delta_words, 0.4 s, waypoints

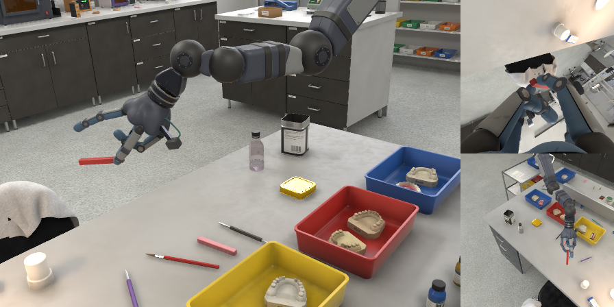R -249 383 863, -64 77 -1, -77 -64 -1, 54, tips 0 28 101, 12 -2 148, 0 98 141, -13 -2 148. Camera 600, -2 41 91, 100 5 0

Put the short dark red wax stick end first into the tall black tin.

R up 32 open 1t500500499i495500497m500501500r506500497
